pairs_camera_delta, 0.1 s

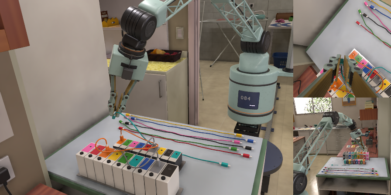R -118 46 935, -28 81 51, 96 19 21, 10. Base. Camera 597, -7 -92 -38

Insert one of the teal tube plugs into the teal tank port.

position x=+15 y=+2 z=-28 rotation rx=-8.2 ry=+6.7 rz=-0.2 grip=-10 | base forward=+0 left=+0 turn_left=+0.0
